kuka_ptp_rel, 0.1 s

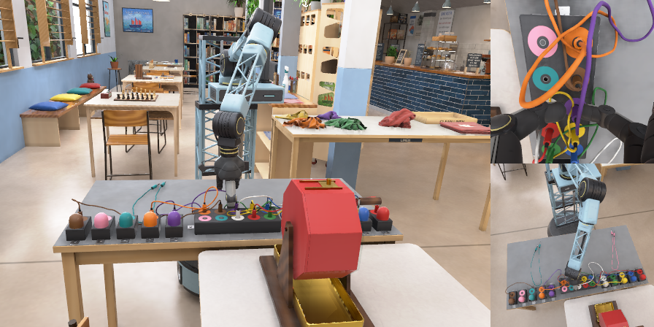R joints 2 67 -26 77 38 47 150, 816 -219 79, -1 5 -100, -98 19 2, 15, tips 0 -20 158, 30 122 159, 0 18 160, -30 125 157. Torso joints 640. Base. Camera 1984 -549 614, -91 29 -31, 30 95 4

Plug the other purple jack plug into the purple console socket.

PTP_REL {A1 0.11, A2 0.66, A3 0.16, A4 -0.40, A5 0.18, A6 -0.28, A7 -0.03}
GRIP(15.7)
